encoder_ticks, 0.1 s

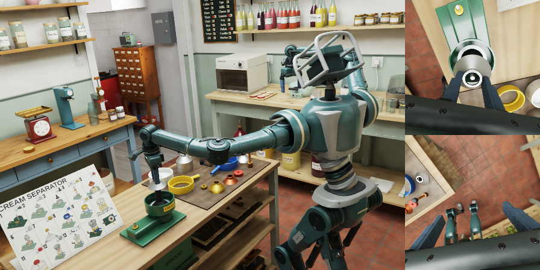R joints 137 33 -118 80 -53 98 -140, 476 -203 397, 0 0 -100, 0 -100 0, 110. L joints 90 91 -78 59 -96 100 -130, 306 714 209, 1 0 -100, 99 -13 1, 36. Torso joints 386. Base. Camera -955 1119 870, 83 -43 -35, -49 -87 -10
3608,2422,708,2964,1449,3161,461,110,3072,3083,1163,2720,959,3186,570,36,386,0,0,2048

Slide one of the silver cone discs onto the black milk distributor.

3608,2423,708,2964,1449,3160,461,110,3033,3093,1132,2731,997,3127,576,28,386,0,0,2048
